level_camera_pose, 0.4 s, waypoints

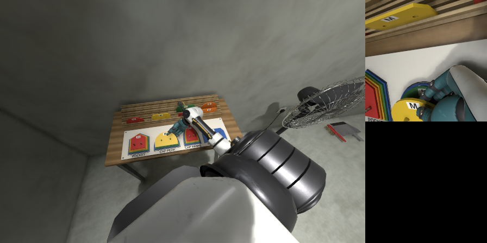R -91 681 382, -74 29 -61, -10 85 52, 0, tips 16 40 123, 21 55 126, 4 52 125, -12 50 121, -27 50 108. Base. Head -37 55. Camera 727, 0 82 57, 100 0 0
R477670346426529439490585552000t500500500i500500500m500500500r500500500l500500500 B500500500 E500500

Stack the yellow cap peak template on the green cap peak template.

R477670346426529439490585552008t500493500i500507500m500508500r500508500l499509500
